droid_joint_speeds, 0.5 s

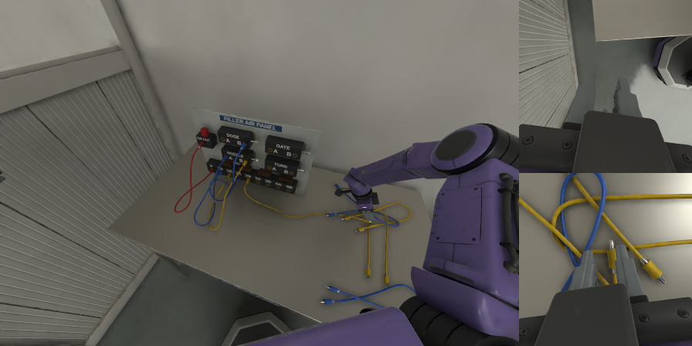R joints 125 37 -3 92 92 64 -52, 416 -538 51, -27 -46 -84, -86 51 0, 25. L joints 135 62 53 51 -22 -120 -17, 535 566 382, 19 -19 -96, -71 -71 0, 25. Torso joints 824. Base. Head -11 46. Camera 130 -16 691, 68 -13 -72, -19 -98 0

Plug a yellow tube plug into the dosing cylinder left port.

[-0.11, -0.09, 0.03, -0.05, 0.01, 0.08, 0.06, 0.74, -0.01, -0.01, 0.00, -0.01, 0.00, 0.00, 0.00, 0.74, 0.000, 0.000, 0.000, 0.000, 0.00, 0.00]
